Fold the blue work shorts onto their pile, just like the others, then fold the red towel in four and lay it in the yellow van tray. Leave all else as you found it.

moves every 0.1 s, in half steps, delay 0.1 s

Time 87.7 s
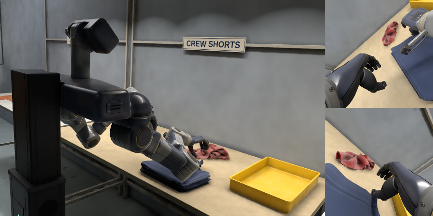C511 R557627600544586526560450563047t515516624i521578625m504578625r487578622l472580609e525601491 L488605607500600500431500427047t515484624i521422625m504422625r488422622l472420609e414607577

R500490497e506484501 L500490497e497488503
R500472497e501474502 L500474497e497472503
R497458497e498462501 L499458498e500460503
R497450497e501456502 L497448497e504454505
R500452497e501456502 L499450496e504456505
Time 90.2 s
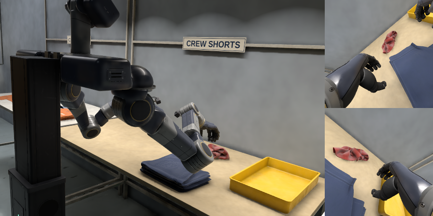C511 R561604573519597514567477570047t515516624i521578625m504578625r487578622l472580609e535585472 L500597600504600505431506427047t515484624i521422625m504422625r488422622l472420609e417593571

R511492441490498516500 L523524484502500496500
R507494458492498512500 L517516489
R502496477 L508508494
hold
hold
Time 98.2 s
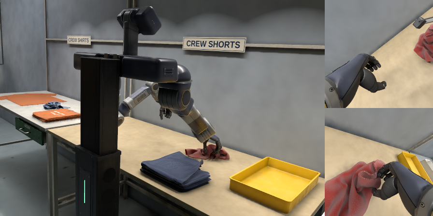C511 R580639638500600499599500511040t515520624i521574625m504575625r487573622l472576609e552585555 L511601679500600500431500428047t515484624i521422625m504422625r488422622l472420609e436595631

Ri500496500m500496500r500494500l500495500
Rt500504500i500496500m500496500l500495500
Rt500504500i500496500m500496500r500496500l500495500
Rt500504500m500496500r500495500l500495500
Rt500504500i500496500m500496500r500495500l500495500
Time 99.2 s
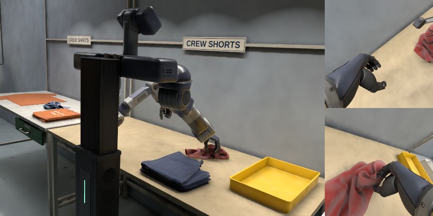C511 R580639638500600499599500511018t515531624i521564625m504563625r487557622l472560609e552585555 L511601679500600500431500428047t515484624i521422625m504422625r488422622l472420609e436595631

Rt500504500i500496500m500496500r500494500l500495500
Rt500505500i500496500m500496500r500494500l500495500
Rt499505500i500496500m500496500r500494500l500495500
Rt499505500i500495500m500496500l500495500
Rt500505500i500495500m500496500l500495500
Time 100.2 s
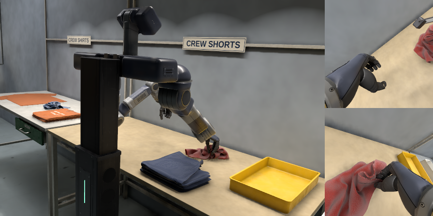C511 R580639638500600499599500511000t515538626i522554627m504552627r487547622l472548609e552585555 L511601679500600500431500428047t515484624i521422625m504422625r488422622l472420609e436595631

Rt503526490i498485494m500493496
Rt505539482i497479491m501490494
Rt506542478i498476489m501488493
hold
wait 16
R497490497501498502500
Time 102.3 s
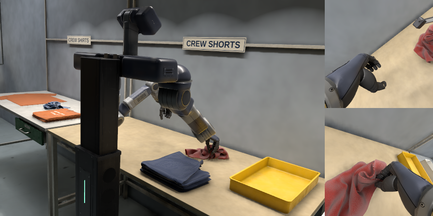C511 R580639638500600499599500511000t513541625i521554627m503552626r487547622l472548609e552585555 L511601679500600500431500428047t515484624i521422625m504422625r488422622l472420609e436595631

R495482497501496502500
R492472496502492499500
R491464495500490500500
R491460495500492500500
R489460496500492500500
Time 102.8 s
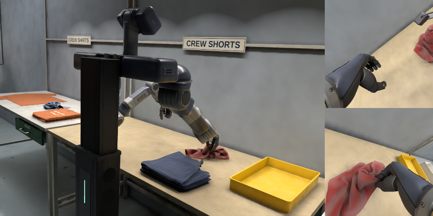C511 R579634638500600500599500516000t514541625i521554627m503552626r487547622l472548609e554585553 L511601679500600500431500428047t515484624i521422625m504422625r488422622l472420609e436595631

R489460496500490500500
R489460496500490500500
R489460496500492500500
R489462496500492500500
R492468496500492500500
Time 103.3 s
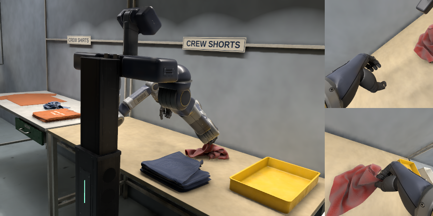C511 R576623637500600500597500524000t514541625i521554627m503552626r487547622l472548609e556584552 L511601679500600500431500428047t515484624i521422625m504422625r488422622l472420609e436595631

R495478497500494500500
R497488497
R497496497
hold
hold
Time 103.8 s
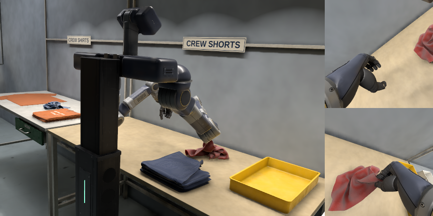C511 R575618637500600500596500528000t514541625i521554627m503552626r487547622l472548609e557584552 L511601679500600500431500428047t515484624i521422625m504422625r488422622l472420609e436595631

hold
hold
hold
R499482498500496497500
R494460499503492495500e511488501
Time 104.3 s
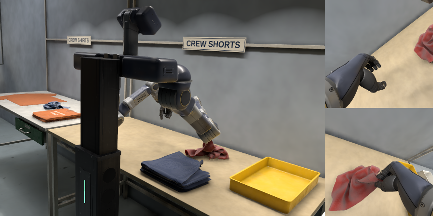C511 R574618637500600500596500529000t514541625i521554627m503552626r487547622l472548609e556584552 L511601679500600500431500428047t515484624i521422625m504422625r488422622l472420609e436595631

R490438501506488492500e516482500
R487424503507486489500e515480503
R486418502507484486500
R486418502507484486500
R487418503507484486500
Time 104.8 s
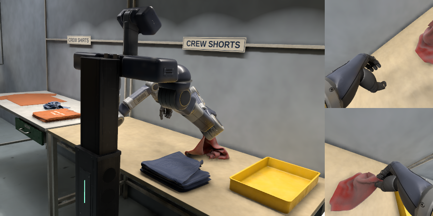C511 R572599638510599506591489540000t514541625i521554627m503552626r487547622l472548609e560580552 L511601679500600500431500428047t515484624i521422625m504422625r488422622l472420609e436595631

R487418503508484488500
R486420502507484489500e515470508
R486418502507484486500e515464511
R487418503507484486500e513466510
R487418503508484488500e511468509
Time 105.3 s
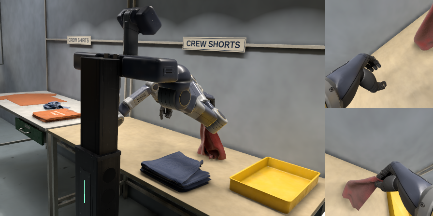C511 R568577640521597515582475552000t514541625i521554627m503552626r487547622l472548609e564572554 L511601679500600500431500428047t515484624i521422625m504422625r488422622l472420609e436595631

R486418502508484488500e511466509
R487422500507484489500e511464509
R490436501505486491500t506539479
R493454501505490493500
R496476498
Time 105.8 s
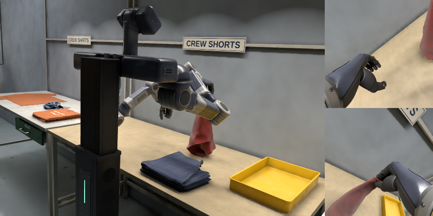C511 R566557642527593524570464561000t514541625i521554627m503552626r487547622l472548609e566563557 L511601679500600500431500428047t515484624i521422625m504422625r488422622l472420609e436595631

hold
R500498497
R500498497
hold
hold
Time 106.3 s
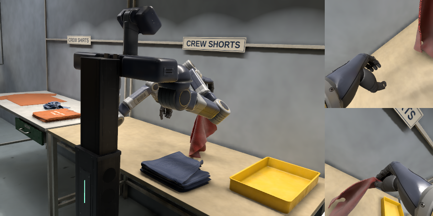C511 R565556642528593525570463561000t514541625i521554627m503552626r487547622l472548609e567562557 L511601679500600500431500428047t515484624i521422625m504422625r488422622l472420609e436595631

hold
hold
R500496497 L500496497
R500488497e502488499 L500488497e500486503
R499474496e502474499 L500474497e501472502
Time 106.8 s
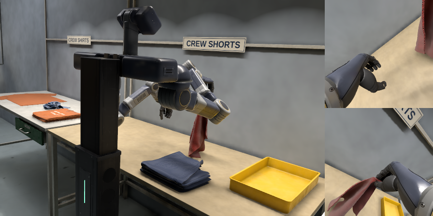C511 R565555642528593525570463561000t514541625i521554627m503552626r487547622l472548609e567562557 L511600679500600500431500428047t515484624i521422625m504422625r488422622l472420609e436595631

R499460496e500462500 L497460497e501462502
R499450496e500456503 L499450496e504456505
R499448496e500454503 L500448497e504454507
R500454497e498458501 L500454497e504456505
R500460497e500462500 L499460498e501458502
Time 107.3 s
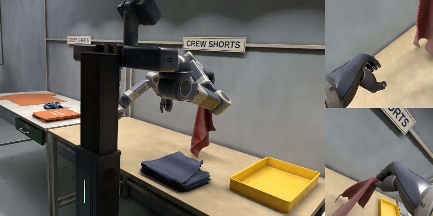C511 R565543642528593525570463561000t514541625i521554627m503552626r487547622l472548609e567552558 L511588679500600500431500428047t515484624i521422625m504422625r488422622l472420609e436585632

R500460497e500462500 L500460497e501460502
R499464496e500464500 L500462497e502462499
R499460496e500462500 L499458496e503460500
R499460496e500460500 L499460496e501460502
R500460497e500462500 L500460497e501460502
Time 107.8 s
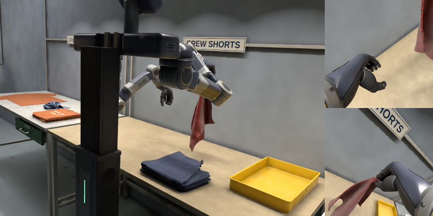C511 R565533642528593525570463561000t514541625i521554627m503552626r487547622l472548609e567541558 L511578679500600500431500428047t515484624i521422625m504422625r488422622l472420609e436574632

R500462497e500462500 L499462498e501460502
R499462496e500462500 L500462497e501460502
R499466496e500466497 L500468497e500464497
R499480496e499476496 L499480496e501472494
L499492496
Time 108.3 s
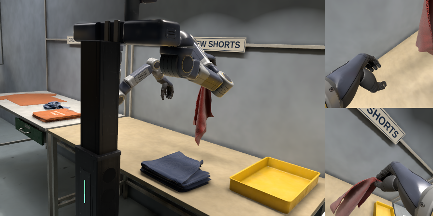C511 R565523642528593525570463561000t514541625i521554627m503552626r487547622l472548609e567531558 L511568679500600500431500428047t515484624i521422625m504422625r488422622l472420609e436564632

R500498497
hold
hold
hold
hold
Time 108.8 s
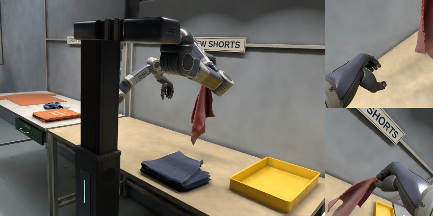C511 R565523642528593525570463561000t514541625i521554627m503552626r487547622l472548609e567530557 L511568679500600500431500428047t515484624i521422625m504422625r488422622l472420609e436562631

hold
hold
hold
hold
hold
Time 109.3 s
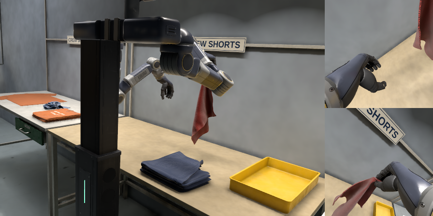C511 R565523642528593525570463561000t514541625i521554627m503552626r487547622l472548609e567530557 L511568679500600500431500428047t515484624i521422625m504422625r488422622l472420609e436562631

hold
hold
hold
hold
hold
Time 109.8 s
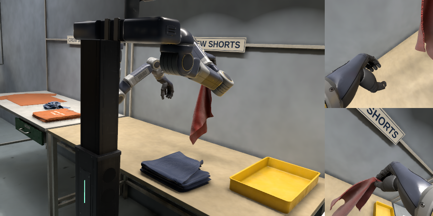C511 R565523642528593525570463561000t514541625i521554627m503552626r487547622l472548609e567530557 L511568679500600500431500428047t515484624i521422625m504422625r488422622l472420609e436562631

hold
hold
hold
hold
hold
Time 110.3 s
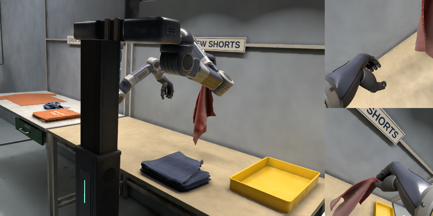C511 R565523642528593525570463561000t514541625i521554627m503552626r487547622l472548609e567530557 L511568679500600500431500428047t515484624i521422625m504422625r488422622l472420609e436562631

hold
hold
hold
hold
hold
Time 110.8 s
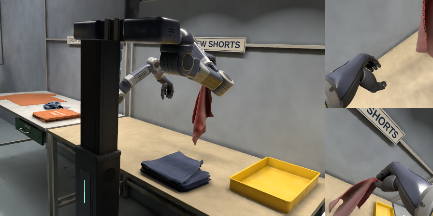C511 R565523642528593525570463561000t514541625i521554627m503552626r487547622l472548609e567530557 L511568679500600500431500428047t515484624i521422625m504422625r488422622l472420609e436562631

hold
hold
hold
hold
hold
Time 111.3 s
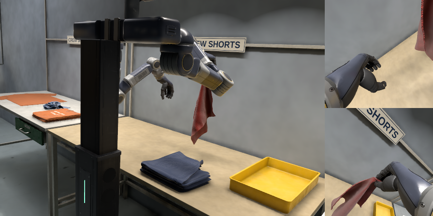C511 R565523642528593525570463561000t514541625i521554627m503552626r487547622l472548609e567530557 L511568679500600500431500428047t515484624i521422625m504422625r488422622l472420609e436562631

hold
hold
hold
hold
hold
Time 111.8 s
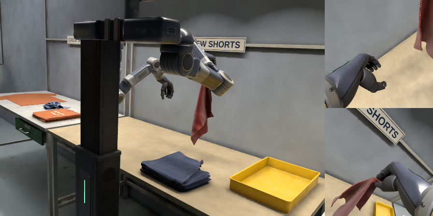C511 R565523642528593525570463561000t514541625i521554627m503552626r487547622l472548609e567530557 L511568679500600500431500428047t515484624i521422625m504422625r488422622l472420609e436562631

hold
hold
hold
hold
hold
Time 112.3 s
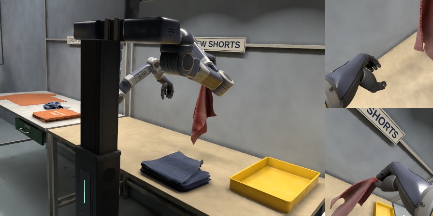C511 R565523642528593525570463561000t514541625i521554627m503552626r487547622l472548609e567530557 L511568679500600500431500428047t515484624i521422625m504422625r488422622l472420609e436562631

hold
hold
hold
hold
hold
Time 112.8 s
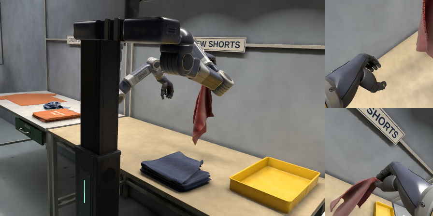C511 R565523642528593525570463561000t514541625i521554627m503552626r487547622l472548609e567530557 L511568679500600500431500428047t515484624i521422625m504422625r488422622l472420609e436562631

hold
hold
hold
hold
hold
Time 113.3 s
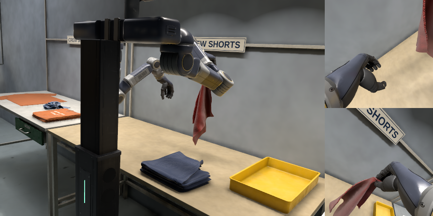C511 R565523642528593525570463561000t514541625i521554627m503552626r487547622l472548609e567530557 L511568679500600500431500428047t515484624i521422625m504422625r488422622l472420609e436562631

hold
hold
hold
hold
hold
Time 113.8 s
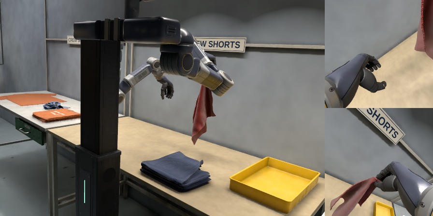C511 R565523642528593525570463561000t514541625i521554627m503552626r487547622l472548609e567530557 L511568679500600500431500428047t515484624i521422625m504422625r488422622l472420609e436562631

hold
hold
hold
hold
hold
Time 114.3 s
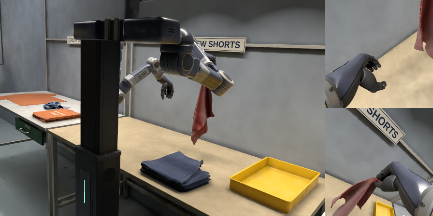C511 R565523642528593525570463561000t514541625i521554627m503552626r487547622l472548609e567530557 L511568679500600500431500428047t515484624i521422625m504422625r488422622l472420609e436562631

hold
hold
hold
hold
hold
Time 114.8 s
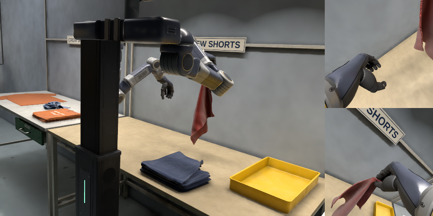C511 R565523642528593525570463561000t514541625i521554627m503552626r487547622l472548609e567530557 L511568679500600500431500428047t515484624i521422625m504422625r488422622l472420609e436562631

hold
hold
hold
hold
hold
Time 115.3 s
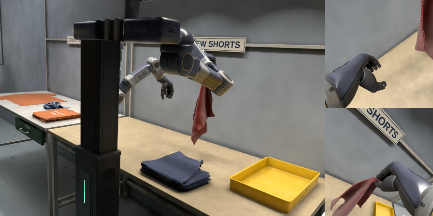C511 R565523642528593525570463561000t514541625i521554627m503552626r487547622l472548609e567530557 L511568679500600500431500428047t515484624i521422625m504422625r488422622l472420609e436562631

hold
hold
hold
hold
hold
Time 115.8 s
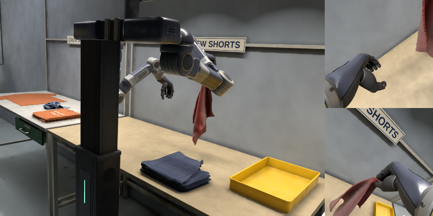C511 R565523642528593525570463561000t514541625i521554627m503552626r487547622l472548609e567530557 L511568679500600500431500428047t515484624i521422625m504422625r488422622l472420609e436562631

hold
R501498494500502497500 L502502493499498496500t500498500m500501500r500503500l500503500
R501498492500506497500 L504504486497494490500t500491499i500504500m500502499
R501498489502510499500 L507508481496490483500t500497500i500501500m500501500
R503498487502512499500 L509512477495490478500t501490499i500505500m500503500
R503498487500512497500 L509512474495490478500t500503500i500501500m500501500
R503496487500512497500 L509512474495488478500m500501500
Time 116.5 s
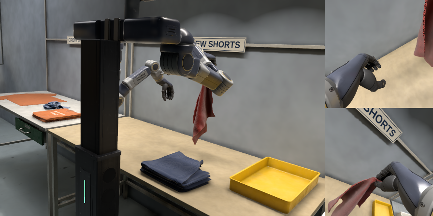C511 R566523641531592523573462557000t514541625i521554627m503552626r487547622l472548609e566529558 L513570675512599497436506423039t515478624i521425625m504424625r488424622l472422609e435567625

R503496487500512497500 L511514475494488477500i500499500
R504498489502512499500 L511514475494488477500
R504500489502512499500 L511512473495488478500
R504498486500512497500 L511514473495488478500
R504498486500514497500 L511514475494488477500
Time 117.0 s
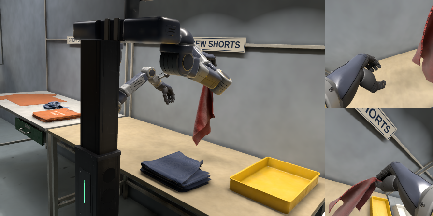C511 R567523638535592520578460548000t514541625i521554627m503552626r487547622l472548609e565528559 L517574669533594494447514416042t515481624i521425625m504425625r488424622l472422609e434575612

R503498487500514497500 L511514475495490475500
R503498487500512497500 L512514474496490477500
R504498489502512499500 L511514473495488478500
R504498489502512499500 L511514473494488477500
R503498487500512497500 L512516474494488477500
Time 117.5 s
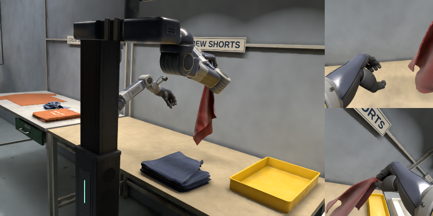C511 R569523635539591516582458538000t514541625i522554627m503552626r487547622l472548609e564528561 L521578663554584494460519410042t515482624i521425625m504425625r488424622l472422609e434580595

R503498487500514497500 L512516474494490477500
R501494492502512499500 L511514473494490477500
R497486497506510498500e450546524 L509516474495488478500
R504494489502512499500e408590530 L511516473495488478500
R507510481496516498500e427566519 L511516473494488477500
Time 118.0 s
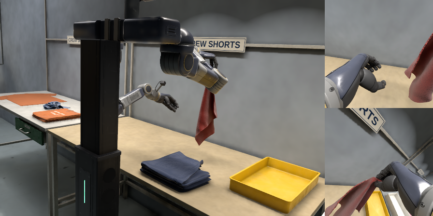C511 R569521634542589514585455527000t514541625i522554627m503552626r487547622l472548609e559531564 L525582656571570497475521406042t515482624i521425625m504425625r488424622l472422609e434582577

R506508482496516495500e470524507 L512514474494488477500
R505500488500514497500e485508504 L514516473494490477500
R505498488500512497500e482506507 L514516473494490477500
R505498488500512497500e477510506 L512516474495488478500
R503500487500512497500e472512507 L512516474496488477500
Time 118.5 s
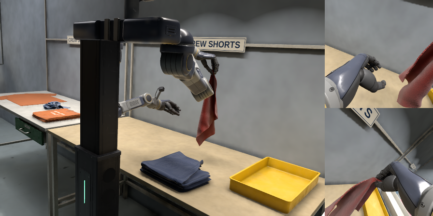C511 R571522630545589506587454517000t514541625i522554627m503552626r487547622l472548609e547540568 L529586650585553501489519402042t515482624i521425625m504425625r488424622l472423609e434580563

R501498489500514497500e472510507 L511516473495488475500
R502498490500514497500e475508508 L511516473494488477500
R504498489503512497500e477508506 L514516473494490477500
R504498489502512499500e478506505 L512516474494488477500
R504498489500512497500e480504507 L512516474494488477500
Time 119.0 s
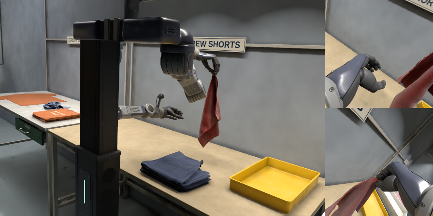C511 R572522627548588501588452506000t514541625i522554627m503552626r487547622l472548609e540542570 L533589643594533509504515401042t515482624i521425625m504425625r488424622l472423609e433577556

R503498487500514497500e480504507 L512516474495488478500
R503498487500514497500e480502507 L514516473495490478500
R504498489500512497500e481500505 L512514474494490477500
R502500490500512497500e481502505 L514514473494488477500
R502500490500512497500e483502504 L515516474495488478500
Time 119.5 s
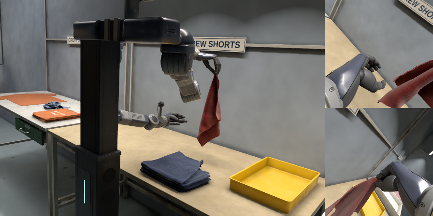C511 R574522625549587496587451495000t514541625i522554627m503552626r487547622l472548609e535543571 L537593637597513518517506402042t515482624i521425625m504425625r488424622l472423609e432577555

R502498490502510499500e485500504 L510514478496492483500
R502496490502508499500e491498502 L506508485497494487500
L502504490
hold
R499500498 L499498498
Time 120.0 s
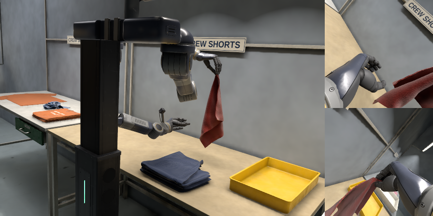C511 R575522623550586492585449488000t514541625i522554627m503552626r487547622l472548609e531543572 L540596632597500525525500403042t515482624i521425625m504425625r488424622l472423609e434577557

hold
hold
hold
hold
hold
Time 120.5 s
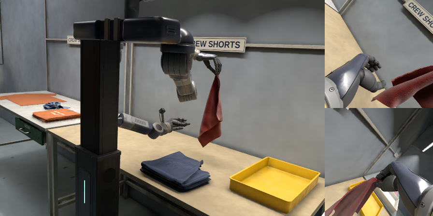C511 R575522623550586492585449488000t514541625i522554627m503552626r487547622l472548609e531543572 L540596632597501525525500403042t515482624i521425625m504425625r488424622l472423609e434577557

hold
hold
hold
hold
hold
